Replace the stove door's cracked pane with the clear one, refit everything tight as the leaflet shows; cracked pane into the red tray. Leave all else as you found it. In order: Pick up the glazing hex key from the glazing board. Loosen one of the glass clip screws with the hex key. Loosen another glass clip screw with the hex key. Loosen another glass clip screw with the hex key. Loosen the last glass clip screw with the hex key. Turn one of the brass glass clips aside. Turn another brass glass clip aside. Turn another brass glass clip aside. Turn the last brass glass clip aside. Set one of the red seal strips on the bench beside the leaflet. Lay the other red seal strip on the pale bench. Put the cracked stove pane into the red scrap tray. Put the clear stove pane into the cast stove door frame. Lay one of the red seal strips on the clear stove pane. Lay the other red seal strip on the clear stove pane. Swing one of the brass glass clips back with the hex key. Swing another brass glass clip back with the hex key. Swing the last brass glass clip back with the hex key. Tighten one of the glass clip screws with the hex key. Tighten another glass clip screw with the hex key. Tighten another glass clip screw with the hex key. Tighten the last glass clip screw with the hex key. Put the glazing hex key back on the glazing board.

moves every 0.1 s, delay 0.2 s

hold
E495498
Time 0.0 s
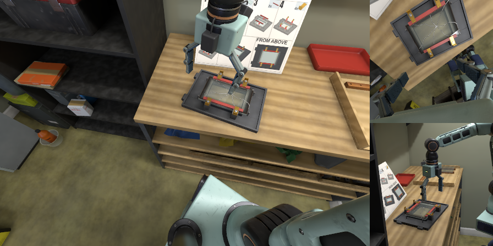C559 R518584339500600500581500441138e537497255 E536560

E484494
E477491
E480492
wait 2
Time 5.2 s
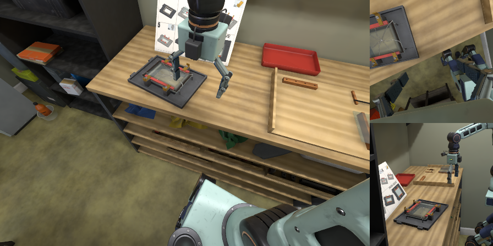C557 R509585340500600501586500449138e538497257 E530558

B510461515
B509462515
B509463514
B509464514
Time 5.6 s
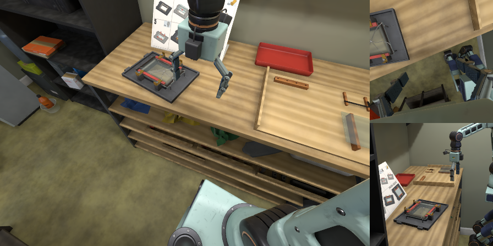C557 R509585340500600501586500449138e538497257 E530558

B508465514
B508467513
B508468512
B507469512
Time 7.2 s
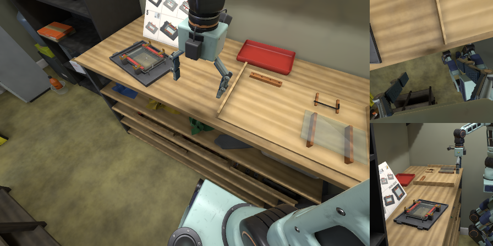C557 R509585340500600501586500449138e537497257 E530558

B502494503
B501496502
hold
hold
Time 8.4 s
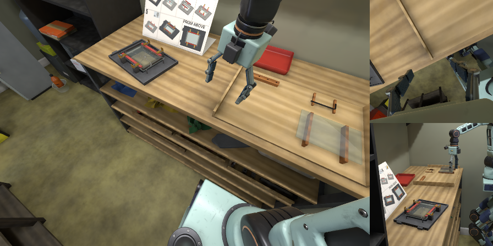C557 R538589341491600505565509424098e542496253 E530558

R565509504500521506464
R564509504500520506500
R565509503500520506500
R565508503499520506500
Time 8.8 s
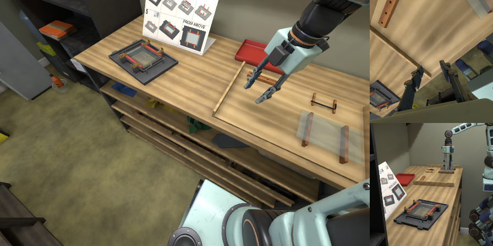C557 R566593343484598509537515408041e546498260 E530558

R564508504498520506500
R565509504498521507500
R565510503498521507500
R564509503498520507500
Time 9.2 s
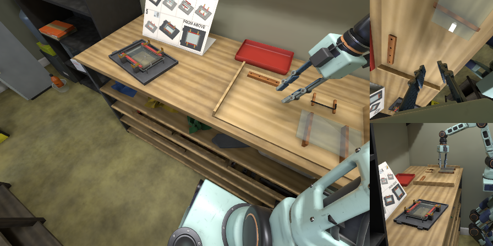C557 R595596344477596513506515401040e557503274 E530558

R564509504498519507500
R564509504498519508500
R565509504497520508500
R564509504496520508500
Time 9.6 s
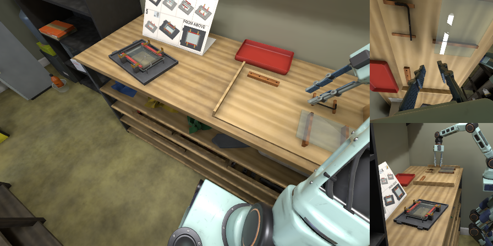C557 R623600345470594518475510404040e575515287 E530558

R559509504496518508500
R538507502498511505500
R512503501
hold
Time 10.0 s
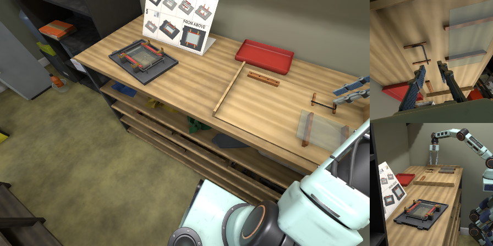C557 R649604345463591521449499414040e597535292 E530558

hold
R501500501
hold
R501511502500499500478
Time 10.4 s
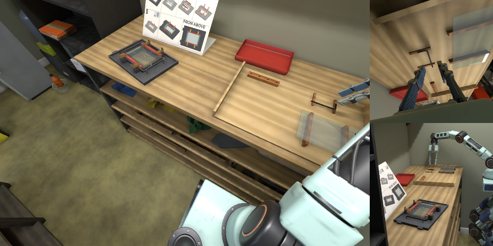C557 R650604346464591522448500414040e597535292 E530558

R503533504500496499500
R504539504500495499500e505517510
R502525503e502511507
R500512501e500504503
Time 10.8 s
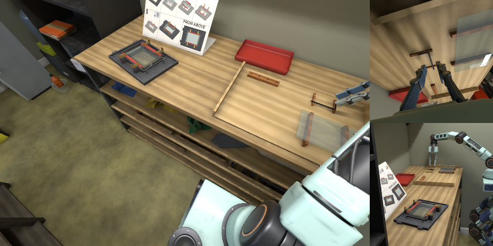C557 R651613347463591520451500413020e599539294 E530558

R500509500e499501502
R500508500
hold
hold
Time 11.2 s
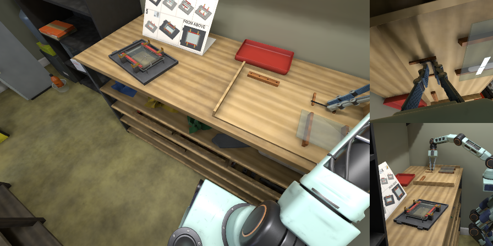C557 R651619347463591520453500412018e599541295 E530558

R500500500500500500482
hold
hold
hold
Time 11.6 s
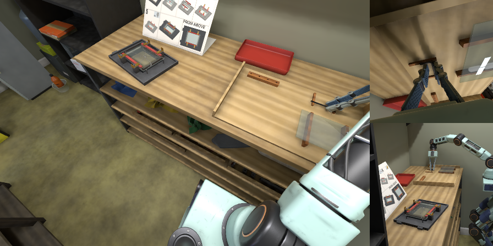C557 R651620347463591520453500412012e599541295 E530558

hold
hold
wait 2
R500485500
R496472501502497500500
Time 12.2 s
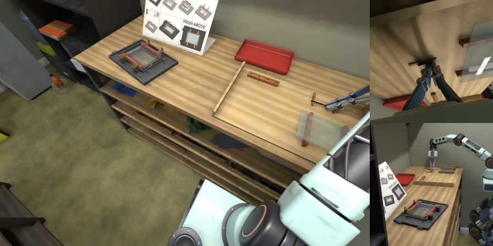C557 R651620347463591520453500412005e599541295 E530558

R477474507512483499500
R457483515523467497500
R447487519528460495500
R445487519529460494500
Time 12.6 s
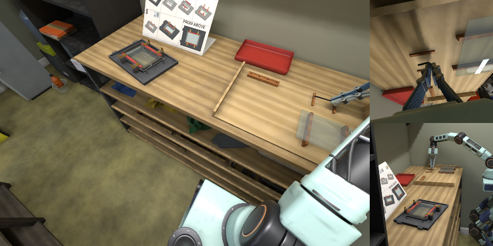C557 R645611350461589525468512406005e593532292 E530558

R446488518530461493500
R446487518532462492500
R446487518534463490500
R447487518534465488500e484482486
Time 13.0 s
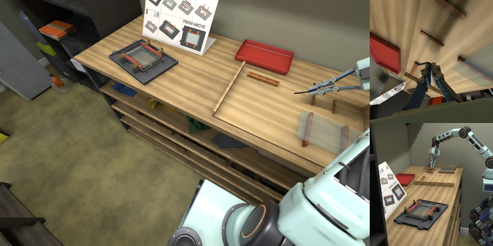C557 R621605358452580536527553419005e585520285 E530558

R446487518535466487500
R446487518536468486500
R448488518537470485500
R447487518538471483500
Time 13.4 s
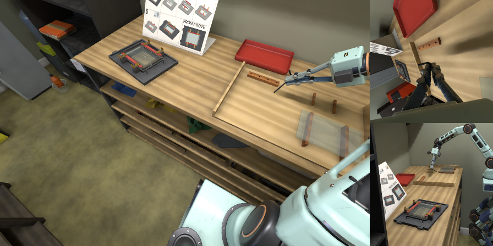C557 R598600366444568547567571478005e578512279 E530558

R448487518538473482500
R447487518539475481500
R448488518539477480500
R452489517537480481500
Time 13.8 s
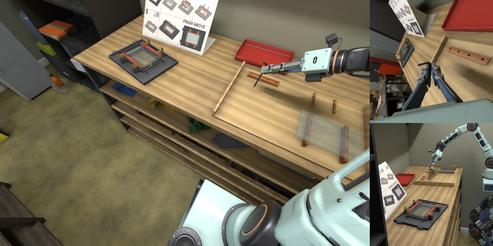C557 R574594375438554557578543545005e574508274 E530558

R469492510524488488500
R491497503509496496500
hold
hold
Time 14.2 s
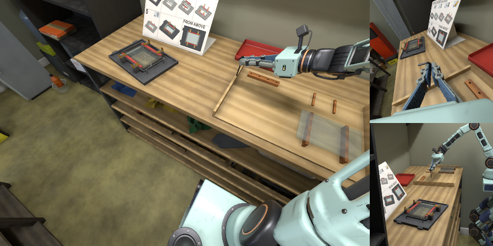C557 R557590380435542563569501572005e572507273 E530558

hold
R500500500
hold
B500503500
B500506500
